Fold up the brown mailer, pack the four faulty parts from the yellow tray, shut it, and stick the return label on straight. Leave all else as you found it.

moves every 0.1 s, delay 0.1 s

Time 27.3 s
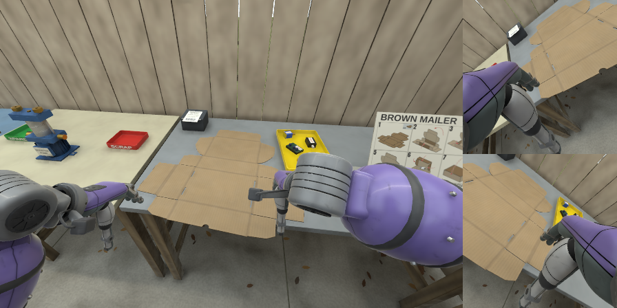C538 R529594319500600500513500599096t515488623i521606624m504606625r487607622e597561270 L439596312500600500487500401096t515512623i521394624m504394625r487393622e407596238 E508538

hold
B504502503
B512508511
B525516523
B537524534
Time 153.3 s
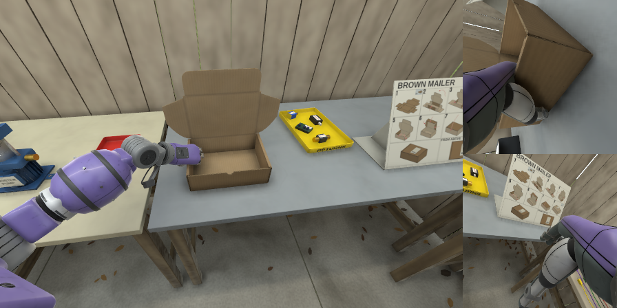C542 R639571282508599515548483586096t515488623i521605624m504607626r488607622e596587223 L462617373487578561402500480004t515461624i521442625m504441625r487440621e405576281 E519542

L488502524
L495502512
L498502505
hold
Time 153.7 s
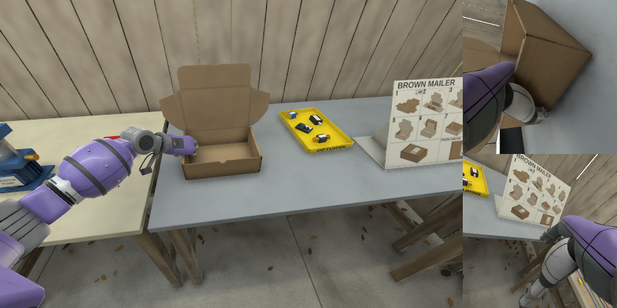C542 R639571282508599515548483586096t515488623i521605624m504607626r488607622e596587223 L458617381487578561402500480004t515461624i521443625m504441625r487440622e407575284 E519542

hold
Lt501481492i499511496m500504498
L500501500501500500500t500493498i500504499m500502500r500501500
Lt500501500i500499500m500499500r500499500
Lt500501500i500499500m500499500r500498500
Lt500501500i500498500m500498500r500498500
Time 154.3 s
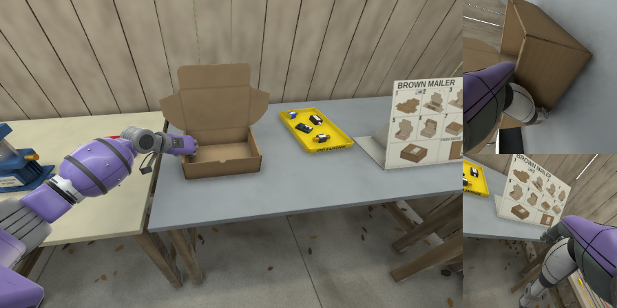C542 R639571282508599515548483586096t515488623i521605624m504607626r488607622e596587223 L458617382487578561402500480007t515463625i522441626m504440625r487440622e407575284 E519542

Lt500501500i500498500m500497500r500497500
Lt500507500i500495500m500494500r500495500
Lt500514499i500490500m500489500r500490500
Lt500517499i500485500m500485500r500489500
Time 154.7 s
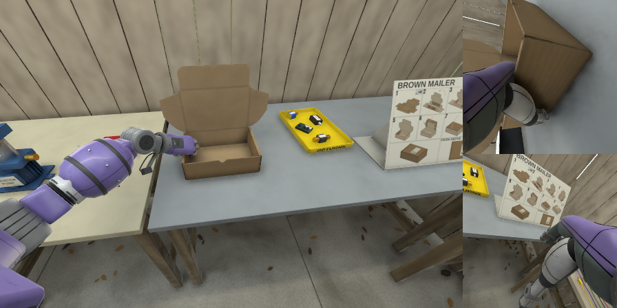C542 R639571282508599515548483586096t515488623i521605624m504607626r488607622e596587223 L458617382487578561402500480016t515467625i521437626m504435625r487435622e407576284 E519542

Lt500518500i500483500m500484501r500484500
Lt500515500i500485500m500485500r500484500
Lm500491500r500490500
Lm500497500
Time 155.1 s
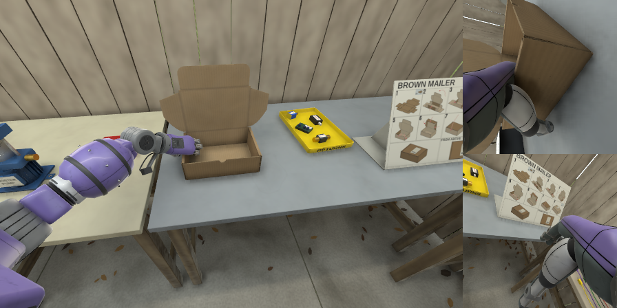C542 R639571282508599515548483586096t515488623i521605624m504607626r488607622e596587223 L458617381487578561402500480056t515488625i522418626m504416626r487416622e407576284 E519542

Lm500501500
hold
hold
L500499500
L499492500
